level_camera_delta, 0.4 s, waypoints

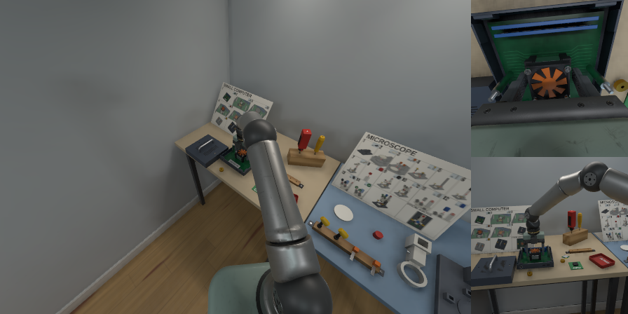R 41 699 699, 0 100 0, 74 0 -68, 76. Head -5 46. Camera 740, 0 72 70, 100 0 0

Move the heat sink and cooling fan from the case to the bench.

R500500500500500500474
